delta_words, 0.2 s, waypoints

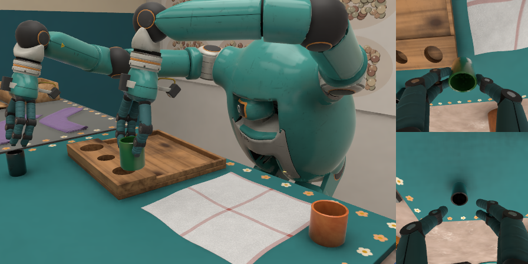R -428 245 796, -21 95 -22, 68 -2 -73, 53, tips 0 -36 146, 12 34 147, -12 34 147. L -131 221 664, -20 97 -12, 49 -1 -87, 40, tips 0 31 145, 12 -27 146, -12 -25 146. Base. Camera 341, 0 28 96, 100 0 0

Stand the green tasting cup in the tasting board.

R right 0 open 1t500500500i500501500m500501500 L left 22 away 47 cw 3 close 15t500486497i500510498m500510497 B500500500
